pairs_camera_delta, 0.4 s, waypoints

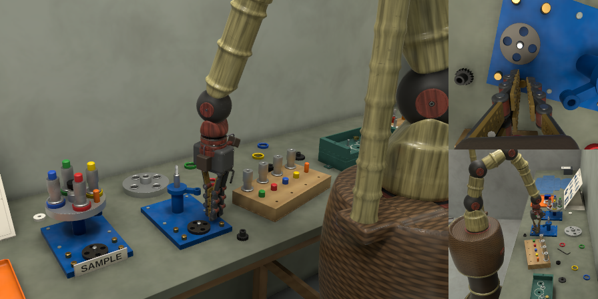R -29 154 1164, -2 93 38, -80 -24 55, 10. Base. Camera 618, 1 -93 -37

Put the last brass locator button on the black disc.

position x=+4 y=+9 z=+2 rotation rx=-0.3 ry=+0.3 rz=-0.6 grip=-10 | base forward=+0 left=+0 turn_left=+0.0
